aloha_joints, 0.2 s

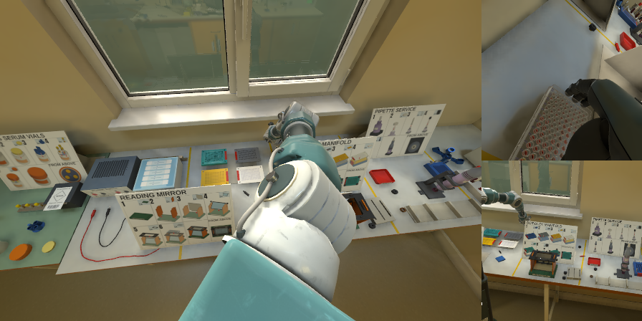R joints 36 67 -107 42 -90 50 -48, 185 -710 26, 0 0 -100, -80 -60 0, 96, tips 16 -21 118, 21 114 119, 4 113 122, -13 113 118, -29 106 102. Torso joints 881. Base. Head -58 55. Camera 90 -69 811, 30 -48 -82, -85 -53 0
[0.637, 1.172, -1.870, 0.726, -1.563, 0.878, -0.830, 1.00, 0.016, -0.021, 0.118, 0.021, 0.114, 0.119, 0.004, 0.113, 0.122, -0.013, 0.113, 0.118, -0.029, 0.106, 0.102, 0.881, 0.000, 0.000, 0.000, -1.010, 0.958]

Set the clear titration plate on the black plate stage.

[0.644, 1.179, -1.871, 0.739, -1.570, 0.884, -0.826, 1.00, 0.014, -0.015, 0.120, 0.021, 0.109, 0.121, 0.004, 0.108, 0.123, -0.012, 0.109, 0.120, -0.028, 0.106, 0.102, 0.881, 0.000, 0.000, 0.000, -1.010, 0.958]
